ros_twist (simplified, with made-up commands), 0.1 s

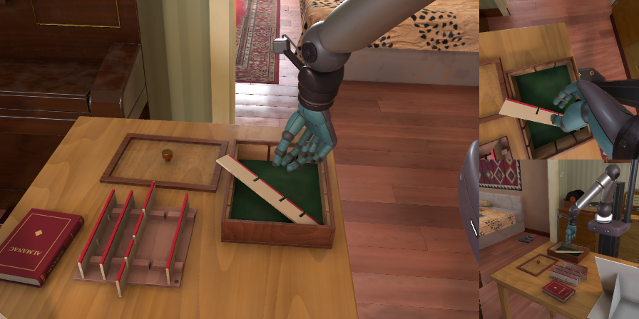R 447 -68 89, 47 35 -81, -51 -64 -57, 20, tips 15 30 125, 23 64 125, 6 64 125, -10 40 66, -21 39 60. Camera 392 621 589, 16 -79 -59, -98 -21 1

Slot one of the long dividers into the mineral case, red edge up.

twist: {linear: {x: 0.033, y: -0.006, z: -0.044}, angular: {x: 0.44, y: -0.43, z: 0.72}}
gripper: {position: 0.020}
thumb: {thumb_x: 0.000, thumb_y: 0.000, thumb_z: 0.000}
index: {index_x: 0.000, index_y: 0.000, index_z: 0.000}
middle: {middle_x: 0.000, middle_y: 0.000, middle_z: 0.000}
ring: {ring_x: 0.000, ring_y: 0.000, ring_z: 0.000}
little: {little_x: 0.000, little_y: 0.000, little_z: 0.000}
